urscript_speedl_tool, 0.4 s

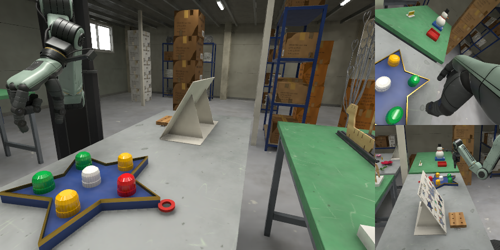R -379 154 521, 0 100 0, -41 0 -91, 46, tips 19 12 149, 20 101 150, 8 53 90, -13 48 80. Base. Camera 330, 1 28 96, 100 -3 0

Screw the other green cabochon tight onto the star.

halt
